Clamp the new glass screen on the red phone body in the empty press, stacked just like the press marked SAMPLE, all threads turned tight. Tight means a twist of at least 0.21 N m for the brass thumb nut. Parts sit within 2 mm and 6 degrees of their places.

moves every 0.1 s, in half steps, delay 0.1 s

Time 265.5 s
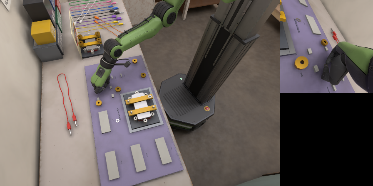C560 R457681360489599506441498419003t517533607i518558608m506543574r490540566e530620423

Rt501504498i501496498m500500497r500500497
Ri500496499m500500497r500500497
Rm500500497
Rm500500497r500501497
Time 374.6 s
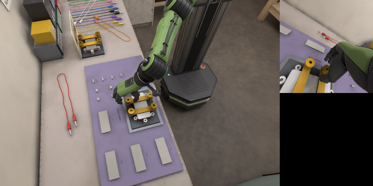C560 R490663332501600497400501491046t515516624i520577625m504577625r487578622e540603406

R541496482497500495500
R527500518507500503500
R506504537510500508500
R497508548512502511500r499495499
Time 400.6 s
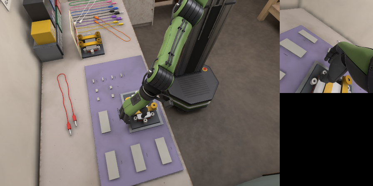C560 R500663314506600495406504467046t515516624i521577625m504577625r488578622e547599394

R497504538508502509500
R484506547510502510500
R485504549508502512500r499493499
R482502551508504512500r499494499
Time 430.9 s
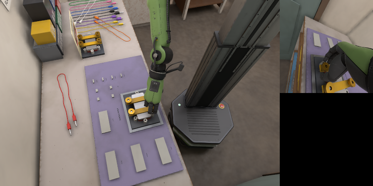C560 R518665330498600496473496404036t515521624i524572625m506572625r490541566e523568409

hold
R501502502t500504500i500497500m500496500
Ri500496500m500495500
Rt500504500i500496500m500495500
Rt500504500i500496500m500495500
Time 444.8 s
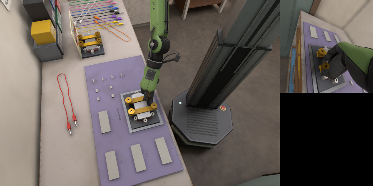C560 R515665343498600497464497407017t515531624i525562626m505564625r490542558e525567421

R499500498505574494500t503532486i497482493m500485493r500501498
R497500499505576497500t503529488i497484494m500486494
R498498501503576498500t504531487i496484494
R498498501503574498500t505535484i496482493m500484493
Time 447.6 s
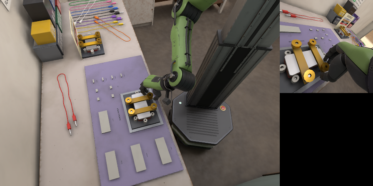C560 R514665343499600501421499561037t515521624i524574625m506572625r490541562e547600398

hold
Ri500499500
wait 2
R500490500500498500500
R500480500501498502500
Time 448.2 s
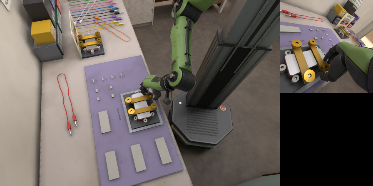C560 R514665343499600501421499561036t515521624i524573625m506572625r490540566e547600398

R500466500501496504500
R500458500501494504500
R500470500
hold
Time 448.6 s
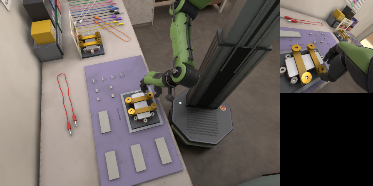C560 R514658343496600501419496558036t515521624i524573625m506572625r490540566e545599400

R500498500502500499500
hold
R502500499500500500500
B501500499
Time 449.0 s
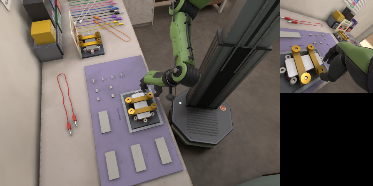C560 R514657343496600502419496558036t515521624i524573625m506572625r490540566e544598400

R501500502 B508500493
B521500480
B537499466
B550498454
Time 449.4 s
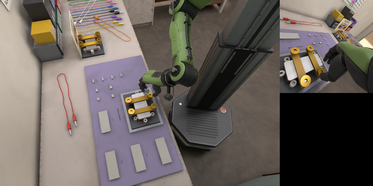C560 R512657343496600501421496561036t515521624i524573625m506572625r490540566e544598399

R497504492 B558497448
B560497446
B558497447
B552498453
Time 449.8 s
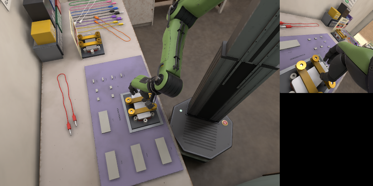C560 R500658337496600502431496572036t515521624i524573625m506572625r490540566e541598390

B542498462
R501498502 B528499475
B513500489
hold
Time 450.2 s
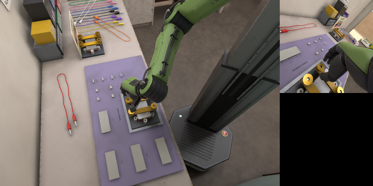C560 R492658335497600503438496579036t515521624i524573625m506572625r490540566e538598383

R503496505
hold
hold
hold
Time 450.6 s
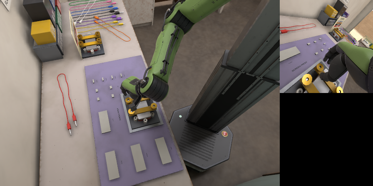C560 R493657336496600502438496579036t515521624i524573625m506572625r490540566e538598382

R499500498499490498500
R499500503499482498500
R501500504499474498500
R499502503499470498500
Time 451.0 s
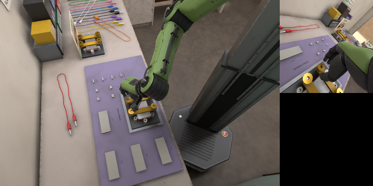C560 R492658336497600502432497573036t515521624i524573625m506572625r490540566e537597384

R499502498498466497500
R499502498499464498500
R500500500499462498500
R500500500499462498500
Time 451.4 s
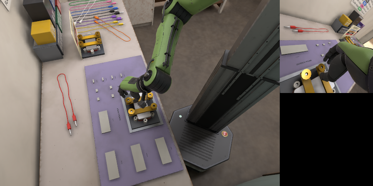C560 R492658336499600500416499554036t515521624i524573625m506572625r490540566e537594390

R498502501499462498500
R498502501499462498500
R498502501500462500500
R499502498500462500500
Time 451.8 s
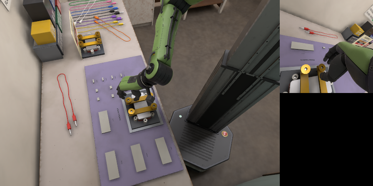C560 R492658336500600500404500529036t515521624i524573625m506572625r490540566e535588397

R499502498500462500500
R500502500499462498500
R500502500500462500500
R498502501500460500500
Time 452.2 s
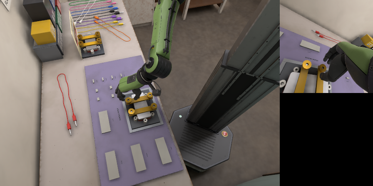C560 R492659336500600500400500502036t515521624i524573625m506572625r490540566e532582402

R498502501500462500500
R498502501499462498500
R500502500499462498500
R500502500500462500500
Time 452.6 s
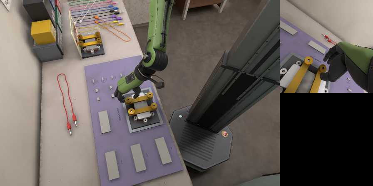C560 R491659336500600500403500474036t515521624i524573625m506572625r490540566e528574406

R498500501500462500500
R498500501500462500500
R497502499500462500500
R499502498500462500500
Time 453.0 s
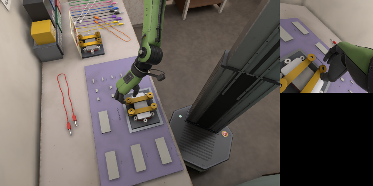C560 R491659336501600501414501449036t515521624i524573625m506572625r490540566e523566407

R500502500500462500500
R500502500500464500500
R498502501498468501500
R498502501498472501500
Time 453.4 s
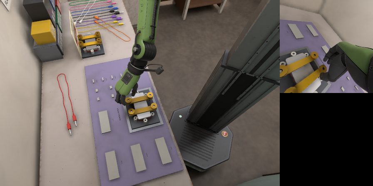C560 R491660336500600501431501428036t515521624i524573625m506572625r490540566e519561406

R500500500498484501500
R500500500500494500500
hold
hold
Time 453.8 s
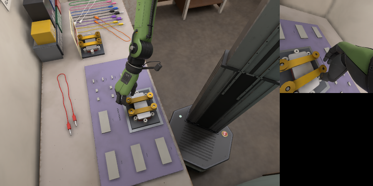C560 R490660336500600500439500421036t515521624i524573625m506572625r490540566e518559406

hold
hold
hold
R501498497
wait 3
R501508502498500501500
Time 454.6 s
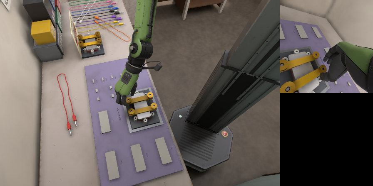C560 R490660336500600500438500421036t515521624i524573625m506572625r490540566e518559406

R501516502497500502500
R501522502495500503500
R501524502496500505500
R503518501
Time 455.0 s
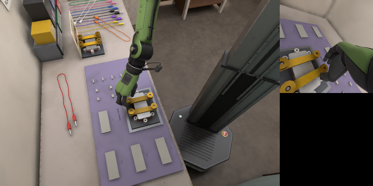C560 R490663336499600498438498421036t515521624i524573625m506572625r490540566e521563407

hold
hold
hold
hold
R498498501t500504500i500496500m500496500
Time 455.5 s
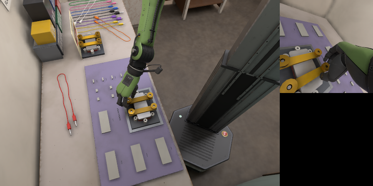C560 R491665336497600498438496421036t515521624i524573625m506572625r490540566e524567407

Rm500495500
R500500500t500504500i500495500m500495500
Rt500504500i500495500m500495500
Ri500495500m500495500
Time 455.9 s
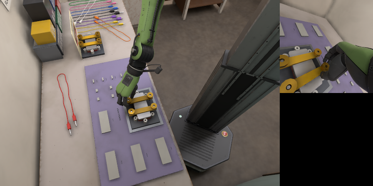C560 R490665336497600497438496421027t515525624i524568625m506567625r490540566e524567407

Rt500504500i500495500m500495500
Rt501500500i500499500m500499500
Rt501510497i499495498m500495497r500500499
Rt503524492i498489496m499488494r500500497
Rt505536484i497482493m499482491
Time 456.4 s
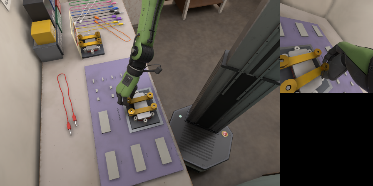C560 R490665336497600498438496421021t514528624i524564625m506564625r490540565e524567407

Rt506535484i497482493r500500497
Rt505528490i498484495m500485494r500500497
Rt505527490
Rr500500497
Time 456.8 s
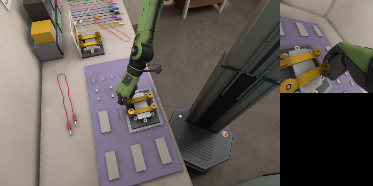C560 R490665337497600498438496421018t514530623i524564625m506563625r490541561e524567407

Rt505531486i497482493m499483492r500501497
R502498499500506500500t506537482i496479492m498481490
R501500497502532496500t506539480i496478491m498480489r500501498
R501500497503560493500t506536483i497480492m499482491r500501498
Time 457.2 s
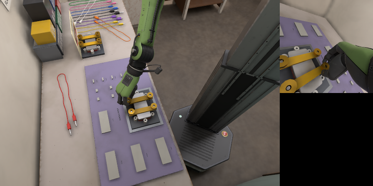C560 R490665337498600498436497424017t514530623i524564625m504562625r490541558e524567407

R501500497503576493500t505530488i498483494m502488495r500501498
R499500498502582496500t506533485i497481493m503486494
R501498497502582496500t507537482i496480492m502484492r500501499
R501500497502582499500t507540480i496479491m501482491
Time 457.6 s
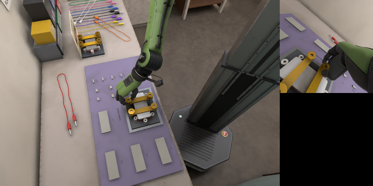C560 R490665336501600500405501467017t514530624i524563625m505561624r490543556e529575406

R501500497502582499500
R502500496502580499500t508540480
R502500496500580500500i495481492
R502500496501576502500
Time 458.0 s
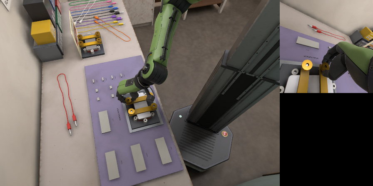C560 R490665337502600500403502524016t510530623i525561624m511562625r490543556e536588398

R502500496501550502500t513540480m494480490
R502500496500520500500
Rt515540480
Rt513540479i498479491m504485493
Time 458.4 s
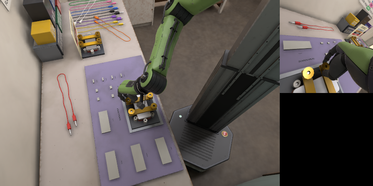C560 R490665336502600499414502551014t512531623i523563625m500557623r490543556e538594390

Ri497476490m505491495
Rt507527489i497484494m503494497
R495500493500500500500t499507498i498496499m498498499
Rt497499500i499500500m497500500
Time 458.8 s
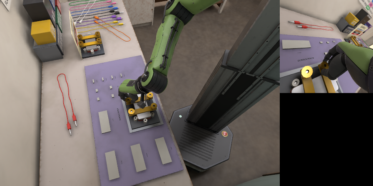C560 R491665337502600499414502551015t515531624i523565625m504557623r490543556e538594391

R495500493t498498500i500502500m497501500
Rt499497500i500503500m498503500
Rt500494500i500505500m498506500r500499501
Rt501491500i500508500m500513501r500498505
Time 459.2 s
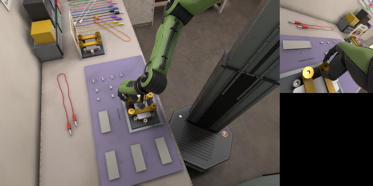C560 R491665336502600499414502551021t513528624i523568625m500559623r490543556e538595390

Rt502494500i500504500m505515502r500497506
Rm505510502r500498507
Rm505503501r500499505
Rr500500504
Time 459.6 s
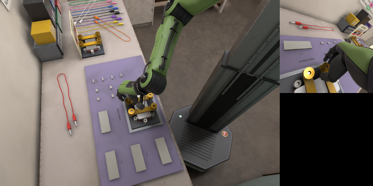C560 R490665336502600499414502551037t514521624i523573625m504574625r490540563e538595390

hold
hold
R500498500500478500500
R500494500500454500500
R501494502500442500500
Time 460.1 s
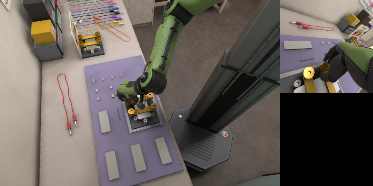C560 R490665336502600499411502546037t514520624i523573625m506573625r490540566e538594391

R501494502498442501500
R502498499498444501500
R502500499500444500500
R502500499500444500500
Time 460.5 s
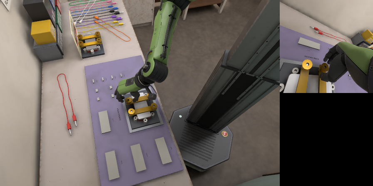C560 R490664336502600500400502507037t514521624i523573625m506573625r490540566e534585400

R502500499498444501500
R501500502498442501500
R501500502498442501500
R500502500498444501500
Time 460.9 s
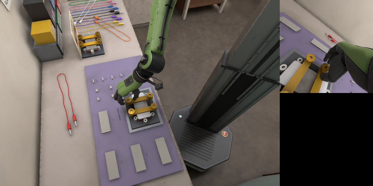C560 R490664336501600500406501466037t515521624i523573625m506573625r490540566e530576406

R500504500498444504500
R500504500498444504500
R501502502496448505500
R501502502498466504500
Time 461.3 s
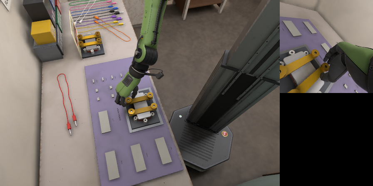C560 R490665336499600499427499431037t515521624i523573625m506573625r490540566e525569407

R503500501498486501500
R502500499
hold
hold
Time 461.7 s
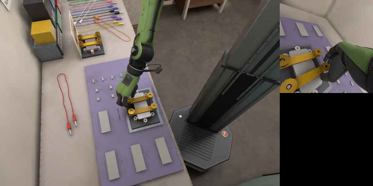C560 R491665337497600498439496421037t515521624i523573625m506573625r490540566e524567407

hold
Rt500503501i501496500m501496500
Rt500504501i501495500
Ri500495500m500496500
Rt500505500i500495500m500495500
Rt500506500i500495500
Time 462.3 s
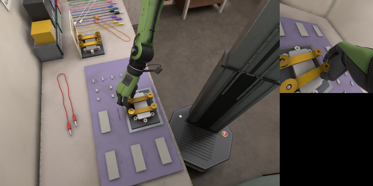C560 R491665336497600497439496421030t515524625i524568625m507569625r490540566e524567407

Rt500506500i500495500m500496500
Rt500505500i500495500m499500500
Rt501509498i499496499m500496499
Rt503525490i498488495m500488495r500500498
Rt506539481i497481492m499481491r500500497
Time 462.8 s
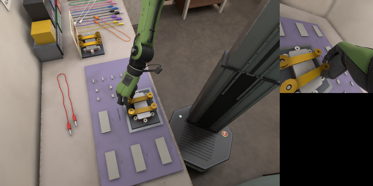C560 R491665336497600497438496421021t514528625i524564626m506565625r490540566e524567407

Rt507542478i497479491m499480490
Rt507542479i496478491m499479490r500500497
Rr500500497
hold
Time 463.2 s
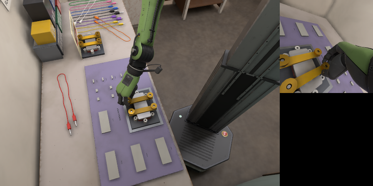C560 R491665337497600498439496421018t514531624i525563625m507564625r490540562e524567408

Ri496478491r500501497
R499500498500506500500
R499500498502530496500
R499500498504556495500t508542478r500501498
